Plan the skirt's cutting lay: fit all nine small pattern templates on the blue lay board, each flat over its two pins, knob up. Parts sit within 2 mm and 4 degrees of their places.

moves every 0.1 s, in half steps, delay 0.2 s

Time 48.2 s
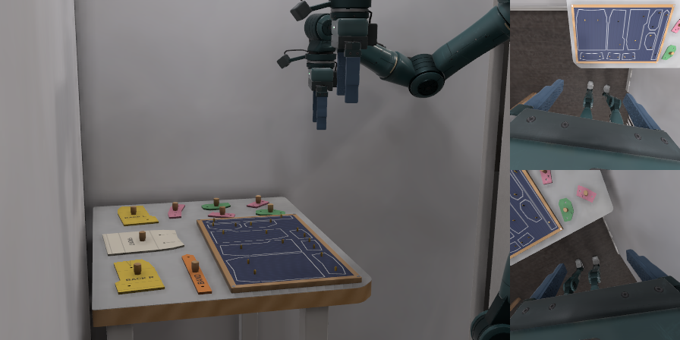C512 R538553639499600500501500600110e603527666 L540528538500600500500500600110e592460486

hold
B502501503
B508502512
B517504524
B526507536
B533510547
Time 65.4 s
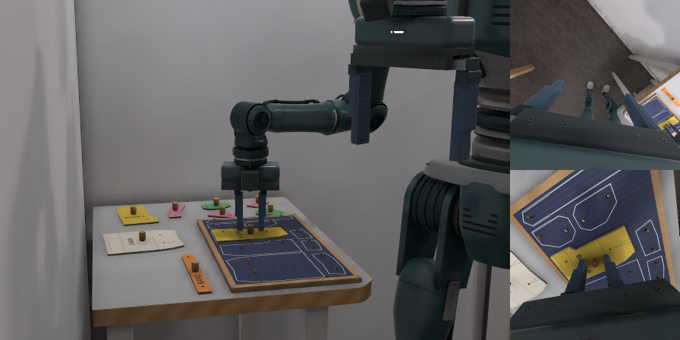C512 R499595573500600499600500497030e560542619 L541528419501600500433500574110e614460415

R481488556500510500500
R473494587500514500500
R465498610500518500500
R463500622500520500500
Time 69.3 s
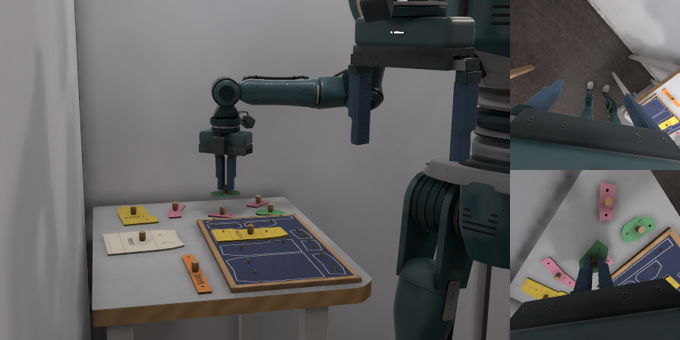C512 R487588621500600499592500462011e562532629 L541528419501600500433500574110e614460415

R555508405498504498500e534516475
R546514424e528516476
R528520452e519512483
R514520476e510508489
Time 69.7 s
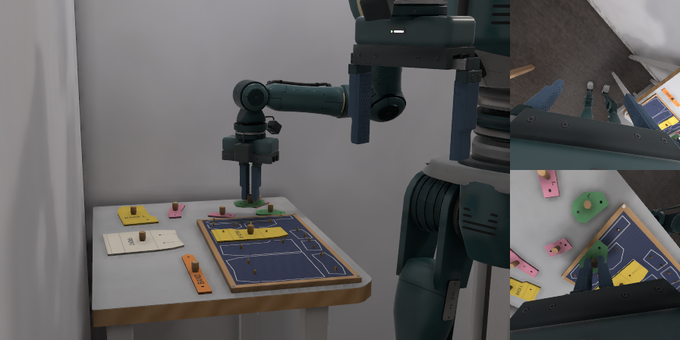C512 R500588599500600500591500459011e572537623 L541528419501600500433500574110e614460415

R505516491e505504495
R503512496
R500506500
hold
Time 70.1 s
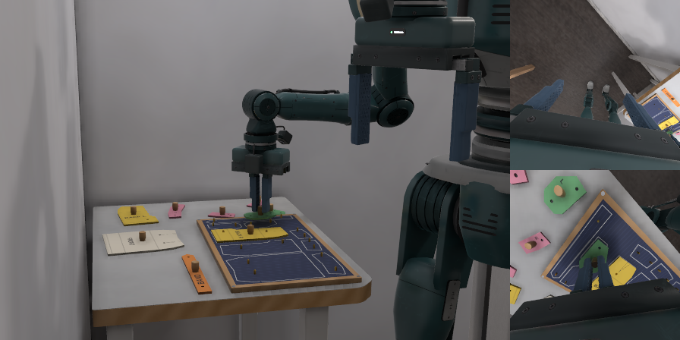C512 R504592592500600499591499459011e574539621 L541528419501600500433500574110e614460415

hold
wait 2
R500502502
R500504502
R500508500
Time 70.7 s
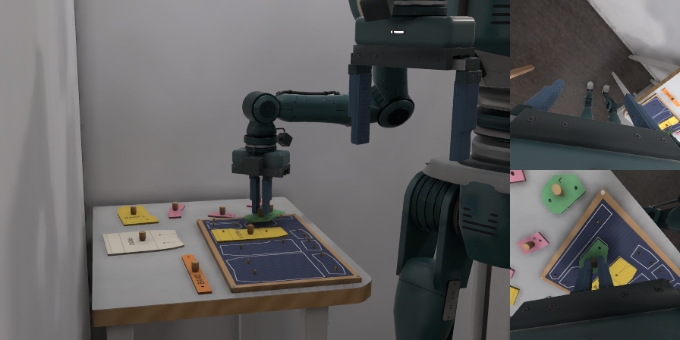C512 R504593592500600499591499459011e574539620 L541528419501600500433500574110e614460415

R500512500
R500512500
R500512500
hold
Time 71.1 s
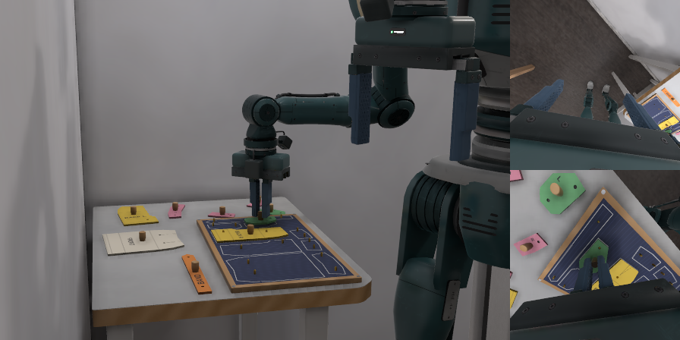C512 R504595592500600499591499459011e575539620 L541528419501600500433500574110e614460415

hold
hold
R500502500500500500519
hold
hold
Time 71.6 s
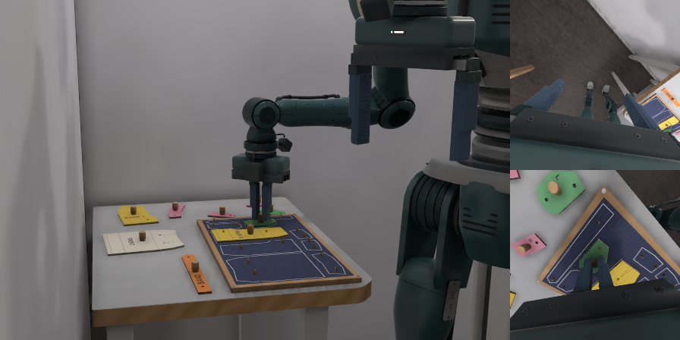C512 R504596592500600499591499459011e575539620 L541528419501600500433500574110e614460415

hold
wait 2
R500496500
R500488500
R499480504
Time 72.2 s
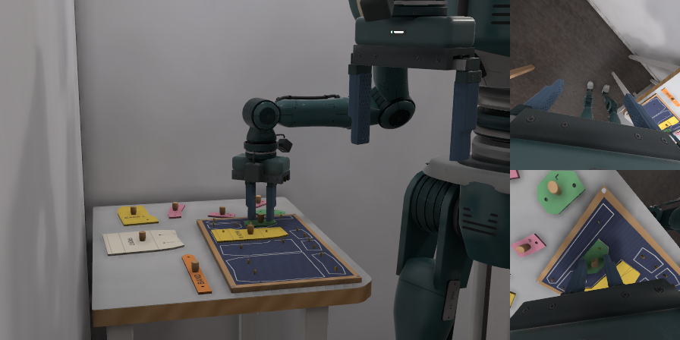C512 R504596592500600499591499459030e575539620 L541528419501600500433500574110e614460415

R500476510
R499478530
R499486557
R499496585e518470527
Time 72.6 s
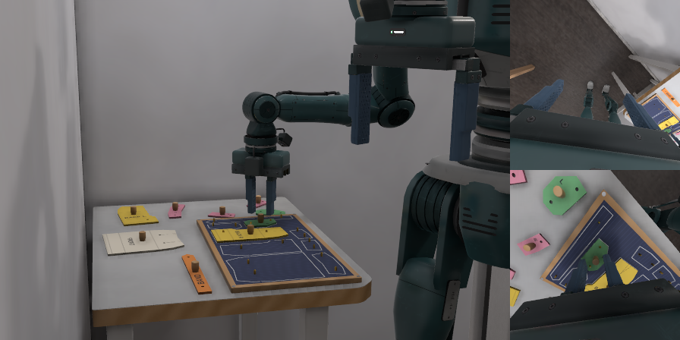C512 R504592594500600499591500459030e575538621 L541528419501600500433500574110e614460415

R499500609e519464531
R499500623e516464531
R499502625e510468526
R498506617500500502500e503474521
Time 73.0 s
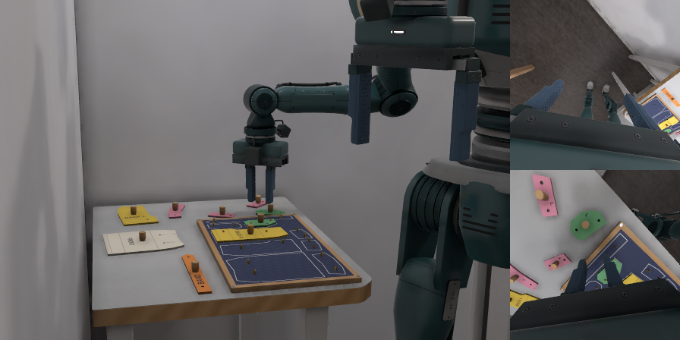C512 R504591610500600499591499459030e578533626 L541528419501600500433500574110e614460415

R499508599e497480518
R499508571
R498506540
R499504518
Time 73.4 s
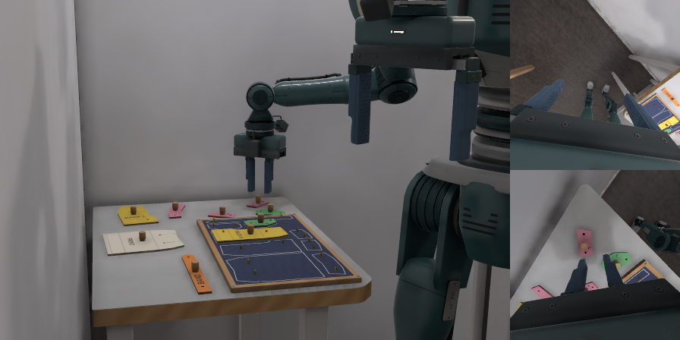C512 R504592635500600498591500459030e579527631 L541528419501600500433500574110e614460415

hold
R500502500
hold
hold
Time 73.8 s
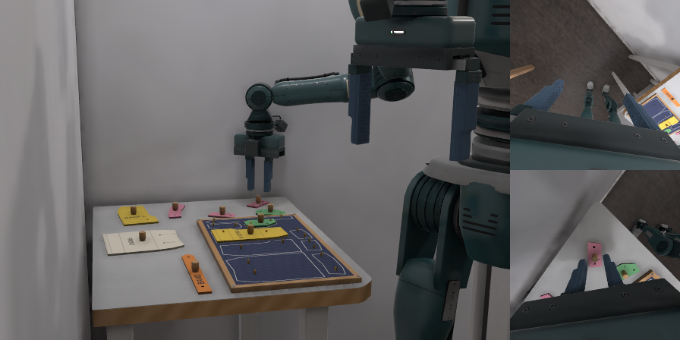C512 R504593641499600498591500459030e578526632 L541528419501600500433500574110e614460415

hold
R500506498
R498514498
R498520500
R500524500
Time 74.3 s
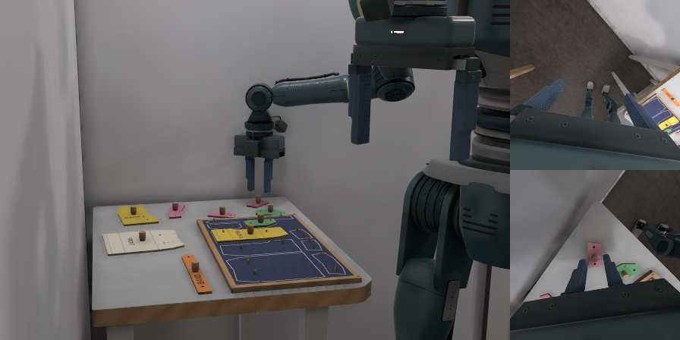C512 R504594640499600499591500459030e578527631 L541528419501600500433500574110e614460415

R500520500
R500512500500500500470
R500506500
hold
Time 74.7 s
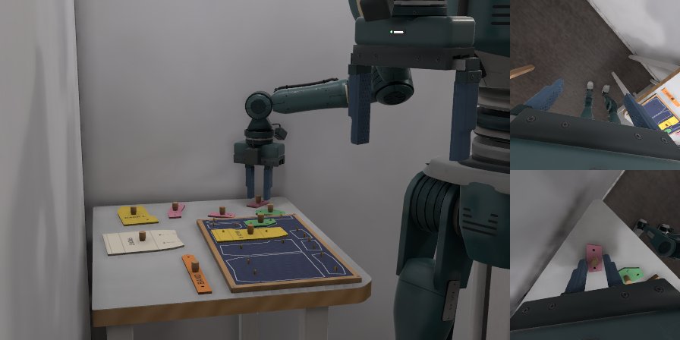C512 R504598640500600499591500459030e577528630 L541528419501600500433500574110e614460415

hold
hold
hold
R500498500
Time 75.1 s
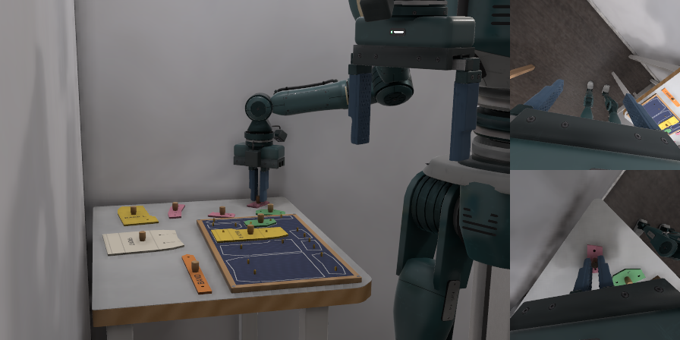C512 R504599640499600499591500459011e577528630 L541528419501600500433500574110e614460415

R500492500
R500482500
R501470496500496500500
R502462490500488498500e506496501
R504462476500470498500e509500495
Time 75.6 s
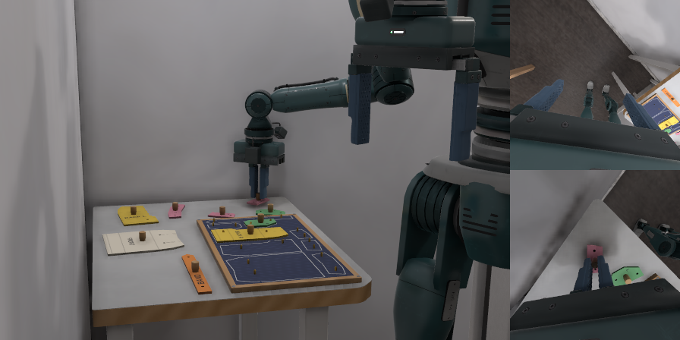C512 R504596640499600499591500459011e577528630 L541528419501600500433500574110e614460415

R504466460500450500500e511506492
R506478446500430500500e511504494
R508490436500418500500e509504493
R509498431500412500500e509500495
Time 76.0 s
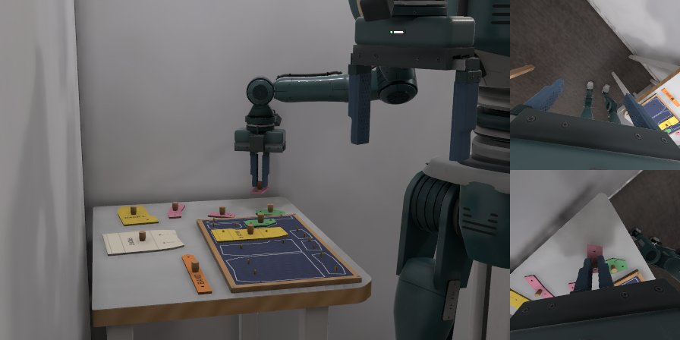C512 R504588632500600499600500493011e580528630 L541528419501600500433500574110e614460415

R511500431500410500500e509504495
R513500431500408500500e506500499
R515500431500408500500e505502497
R515500431500408500500e500498500
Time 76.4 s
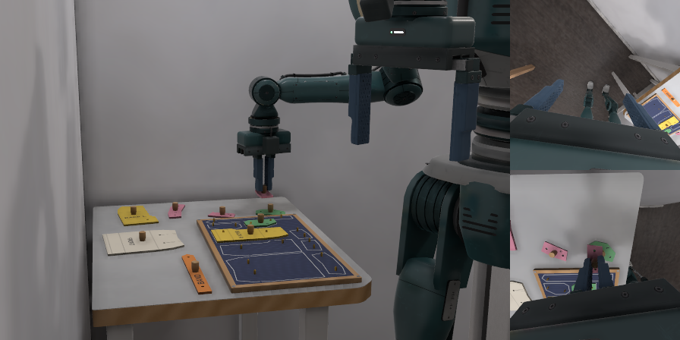C512 R506588619500600500587500549011e581528629 L541528419501600500433500574110e614460415

R515500431500410500500e495492509
R517500432500410500500e493496507
R518500434500410500500e486490512
R518500434500410500500e474480522
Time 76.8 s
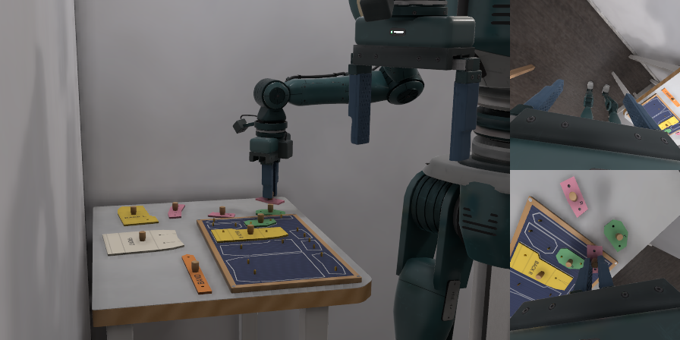C512 R510588603499600500528500596011e581527630 L541528419501600500433500574110e614460415

R520500434500408498500
R522500435498410498500
R522500435498412500500
R524500435500410500500
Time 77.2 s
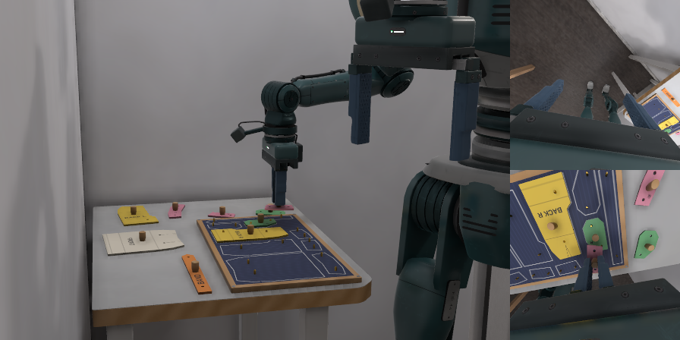C512 R515588589499600500461499592011e573523635 L541528419501600500433500574110e614460415

R526500435500410500500
R526500435500410498500
R526500437500412498500
R528500437500412500500
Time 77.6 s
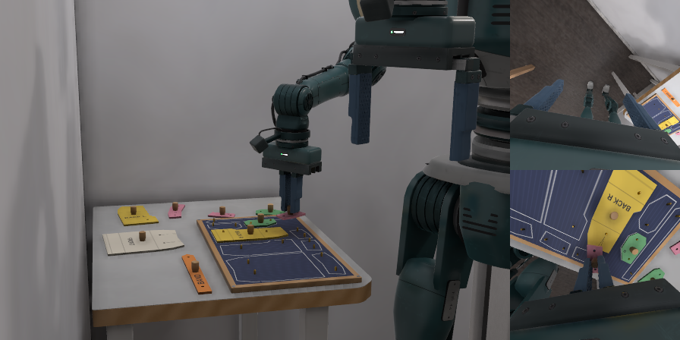C512 R519588576499600500417499555011e563520638 L541528419501600500433500574110e614460415

R530502438498414500500
R526508447500424498500e439518476
R520512459500438498500
R512518474500462500500
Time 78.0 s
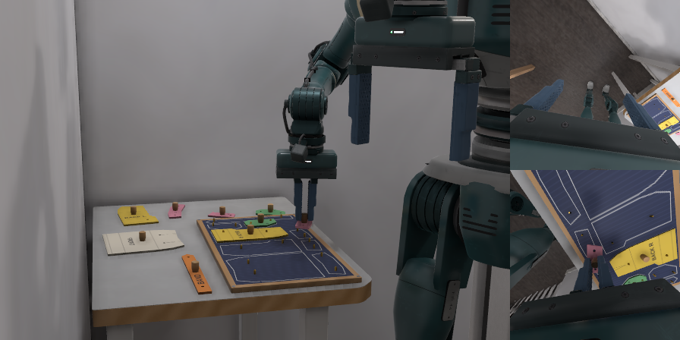C512 R525588563499600500400499493011e544519636 L541528419501600500433500574110e614460415

R508520487498482500500
R503516494498494500500
R500510498500498500500
hold
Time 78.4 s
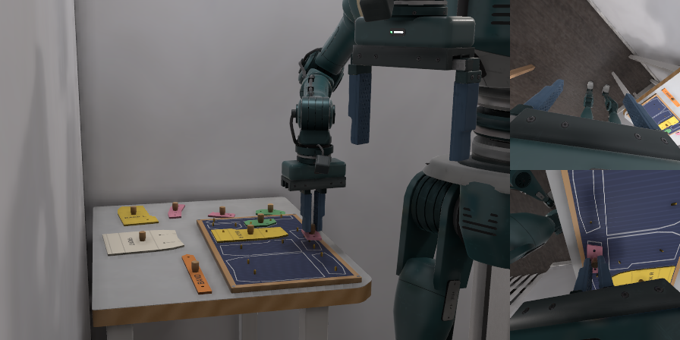C512 R528592558499600500405499468011e538523632 L541528419501600500433500574110e614460415

R500502500
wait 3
R500502500
R500504500
R500508500
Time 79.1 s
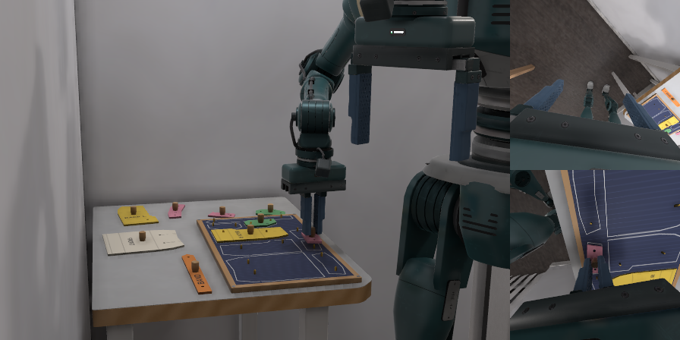C512 R528593558499600500405499468011e538524632 L541528419501600500433500574110e614460415

R500512500
R500514500
R500512500
R500508500
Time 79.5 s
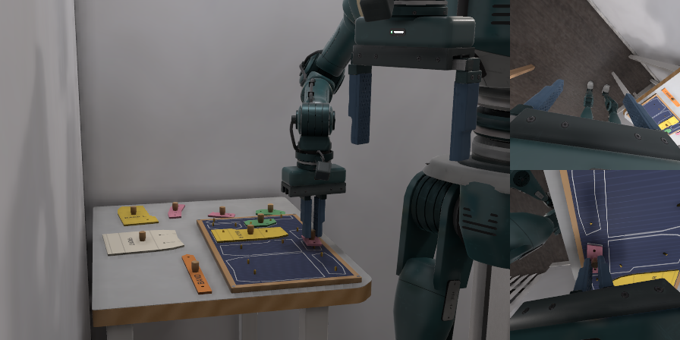C512 R528595558499600500405499468011e539525631 L541528419501600500433500574110e614460415

hold
hold
R500502500500500500518
hold
hold
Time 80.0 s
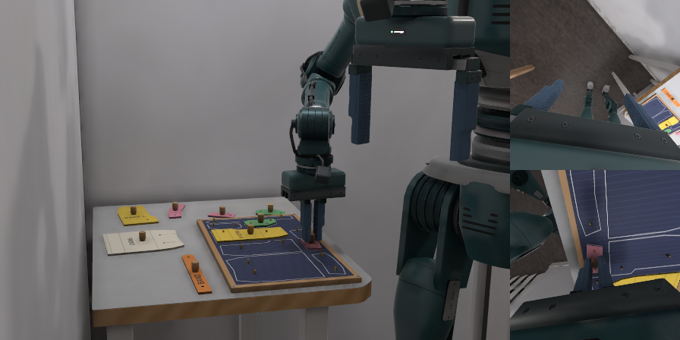C512 R528596558499600500405499468011e539525631 L541528419501600500433500574110e614460415

hold
hold
hold
R500496500
R500488500
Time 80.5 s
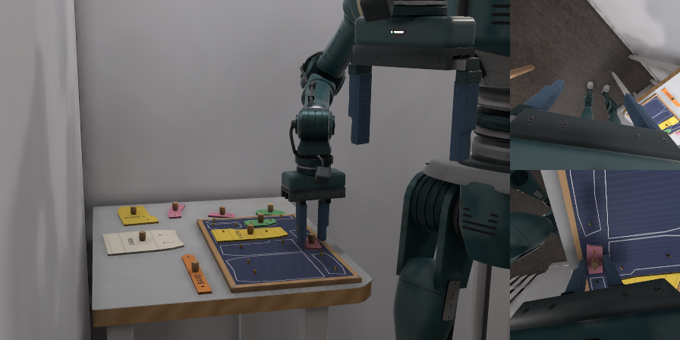C512 R528596558499600500405499468029e539525631 L541528419501600500433500574110e614460415

R498480502
R493474505500502500500
R476478514500508500500
R455488530500516500500
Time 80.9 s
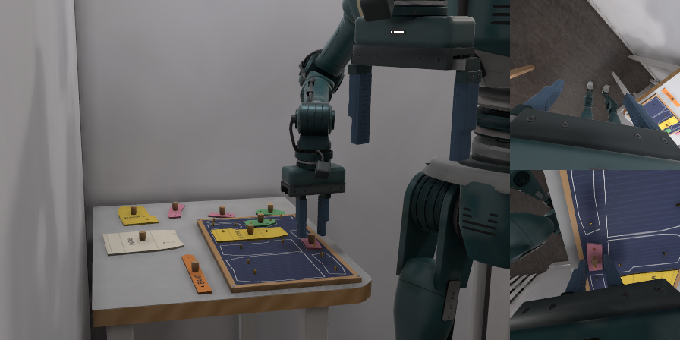C512 R528593558499600500405499468029e538524631 L541528419501600500433500574110e614460415

R431496544500522500500e490456523
R413498553500528500500e494456523
R404500560500532500500e497464518
R400500562500532500500e498476512
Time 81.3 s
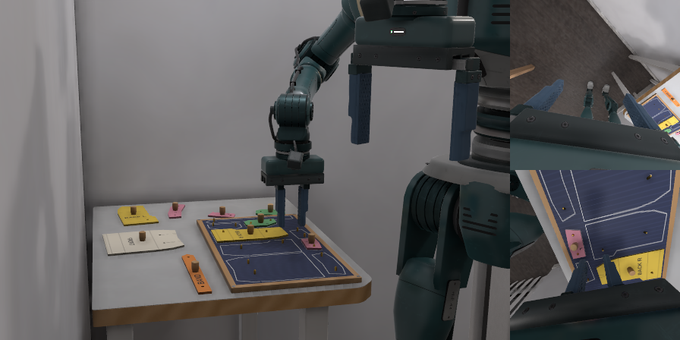C512 R513591567499600500401499484029e535515636 L541528419500600500433500574110e614460415

R395500563500532500500e499486508
R397500563500532500500
R399500563500532500500
R397498563502534502500
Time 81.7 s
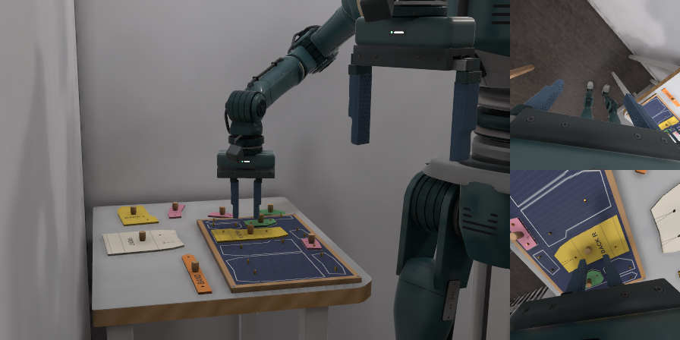C512 R491591581500600500400500508029e534511638 L541528419501600500433500574110e614460415

R397498563502532502500
R399500563500532500500
R399500563500532500500
R400500562502532502500
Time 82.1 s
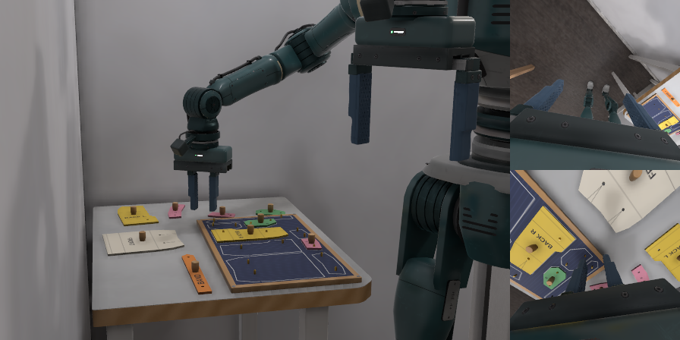C512 R472590593500600500404500529029e530511636 L541528419501600500433500574110e614460415

R400500562502532502500
R402502562502532500500
R408506559500530500500
R421510551502526502500
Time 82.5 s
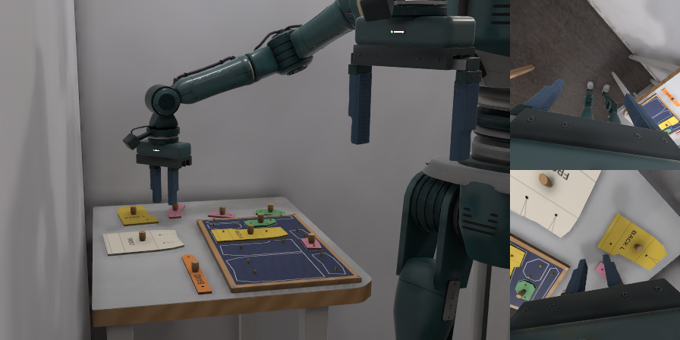C512 R450590606500600500414500551029e520512630 L541528419500600500433500574110e614460415

R442510536502518502500
R467508519502510500500
R487506508502504500500
R495504503
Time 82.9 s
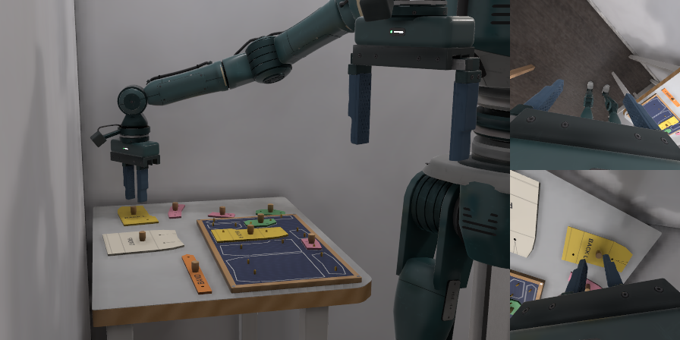C512 R435592615500600499424500565029e509516618 L540528419501600500433500574110e614460415

hold
hold
hold
hold
R498506498
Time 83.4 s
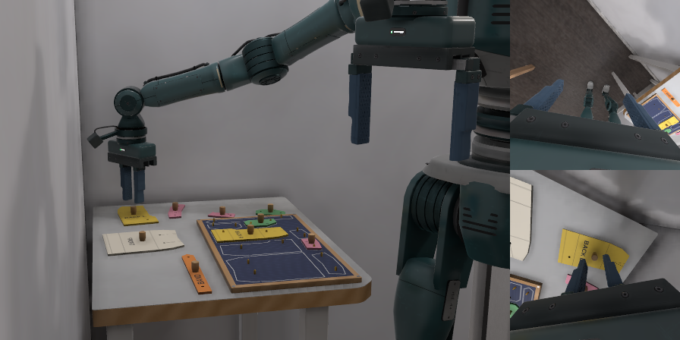C512 R434592616499600500425500566029e507516615 L541528419501600500433500574110e614460415

R498514498
R498522498
R498524500
R500520500
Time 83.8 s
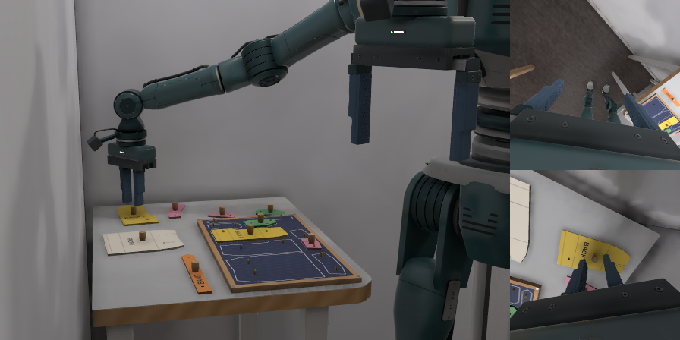C512 R434594615500600500425500566029e506517614 L541528419501600500433500574110e614460415

R500512500502500500470
R500506500
R500502500
hold
